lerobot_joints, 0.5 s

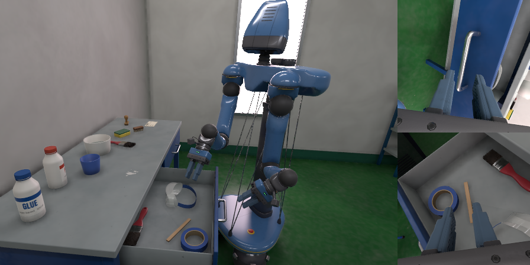R joints -46 36 90 -8 -84 -165, 573 241 220, 57 37 -74, 49 -87 -7, 28. L joints 58 -8 127 55 -107 -156, 378 367 114, 67 -40 -62, 54 -32 78, 30. Torso joints 478. Camera 940 1012 747, -43 -83 -35, -90 44 3
{"right_j1.pos": -45.5, "right_j2.pos": 36.5, "right_j3.pos": 89.6, "right_j4.pos": -8.3, "right_j5.pos": -84.2, "right_j6.pos": -164.5, "right_grip.pos": 30, "left_j1.pos": 58.5, "left_j2.pos": -8.0, "left_j3.pos": 126.8, "left_j4.pos": 54.8, "left_j5.pos": -106.9, "left_j6.pos": -156.3, "left_grip.pos": 31, "t1.pos": 478.3}

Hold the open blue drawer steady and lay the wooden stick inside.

{"right_j1.pos": -45.5, "right_j2.pos": 36.5, "right_j3.pos": 89.6, "right_j4.pos": -8.4, "right_j5.pos": -84.2, "right_j6.pos": -164.5, "right_grip.pos": 30, "left_j1.pos": 62.0, "left_j2.pos": -7.9, "left_j3.pos": 125.9, "left_j4.pos": 59.0, "left_j5.pos": -107.8, "left_j6.pos": -157.9, "left_grip.pos": 31, "t1.pos": 478.3}
